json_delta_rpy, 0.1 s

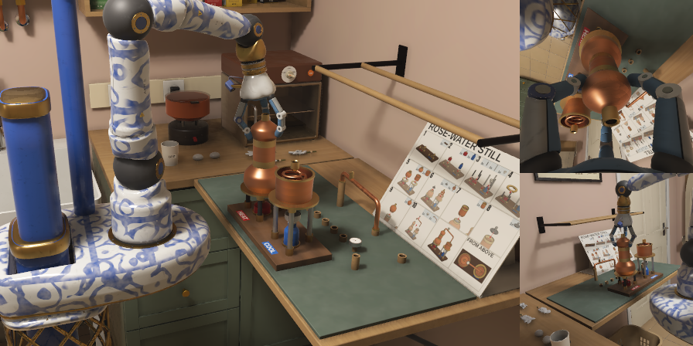R 385 58 256, 17 -8 -98, 99 2 17, 65, tips 0 -40 146, 36 21 146, -35 20 146. Base. Camera -116 -1215 708, 33 86 -38, 94 -35 3

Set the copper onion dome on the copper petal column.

{"arm": {"grip": 0.36, "thumb": {"thumb_x": 0.0, "thumb_y": -1.8, "thumb_z": 0.4}, "index": {"index_x": 2.3, "index_y": 2.5, "index_z": 0.9}, "middle": {"middle_x": -2.5, "middle_y": 1.8, "middle_z": 1.0}}}
